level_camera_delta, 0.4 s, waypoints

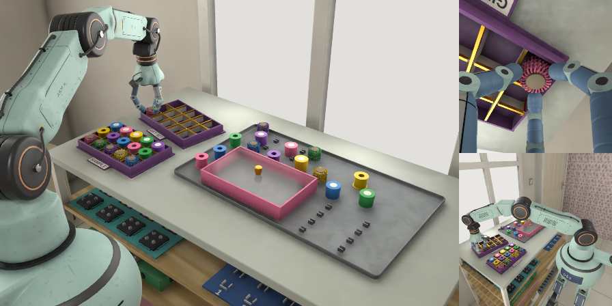R -259 691 1436, -1 100 0, -64 -1 77, 33, tips 0 -24 146, 21 12 146, -21 11 147. Base. Camera 737, -1 52 86, 100 2 0

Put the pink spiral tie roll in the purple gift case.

R500502500501500500486t500503499i496498499m503498499 B500500500
